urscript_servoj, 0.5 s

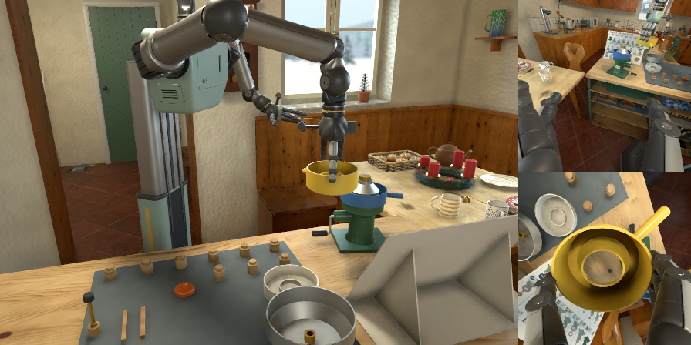R joints 108 30 -119 85 -72 17 43, 600 -219 294, 1 0 -100, -19 98 -1, 126, tips 0 -82 142, 23 69 147, 0 74 146, -23 70 147. L joints 48 116 -122 119 40 43 150, 294 422 292, 75 -61 -27, -63 -78 1, 126, tips 0 74 145, 23 -103 129, 0 -73 147, -23 -102 129. Torso joints 924. Base. Camera 750 -1196 607, -33 89 -31, 94 34 -2
servoj([1.8927, 0.5306, -2.0689, 1.4895, -1.2580, 0.2889, 0.7495]) # right
rq_move(0) # right
set_thumb([0.000, -0.082, 0.142]) # right
set_index([0.023, 0.069, 0.147]) # right
set_middle([0.000, 0.074, 0.146]) # right
set_ring([-0.023, 0.070, 0.147]) # right
servoj([0.8298, 2.0255, -2.1359, 2.0787, 0.6936, 0.7470, 2.6107]) # left
rq_move(0) # left
set_thumb([0.000, 0.074, 0.145]) # left
set_index([0.023, -0.103, 0.129]) # left
set_middle([0.000, -0.073, 0.147]) # left
set_ring([-0.023, -0.102, 0.129]) # left
set_torso([0.924])
set_base([0.000, 0.000, 0.0000])

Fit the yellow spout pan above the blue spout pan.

servoj([1.8525, 0.1615, -2.0728, 1.0913, -1.2870, 0.4366, 1.1017]) # right
rq_move(5) # right
set_thumb([0.000, -0.058, 0.150]) # right
set_index([0.023, 0.056, 0.150]) # right
set_middle([0.000, 0.061, 0.151]) # right
set_ring([-0.023, 0.056, 0.151]) # right
servoj([0.8297, 2.0250, -2.1373, 2.0789, 0.6942, 0.7470, 2.6095]) # left
set_index([0.023, -0.102, 0.130]) # left
set_ring([-0.023, -0.102, 0.130]) # left
set_base([0.000, 0.000, 0.0005])
